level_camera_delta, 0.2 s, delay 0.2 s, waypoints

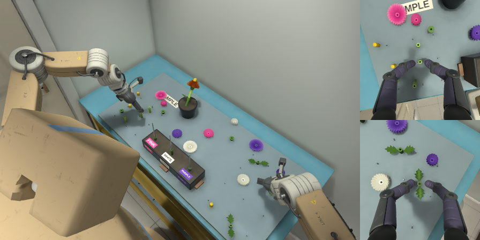R 290 871 409, 14 87 48, 96 0 -28, 21, tips 0 -19 146, 0 18 147. L -206 836 752, 28 94 19, 56 0 -83, 19, tips 0 18 146, 0 -18 147. Base. Camera 917, -3 78 63, 100 4 0

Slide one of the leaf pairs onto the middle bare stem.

R500514500500500500501i500500500 L500500500500500500499t500501500i500500500 B501500500
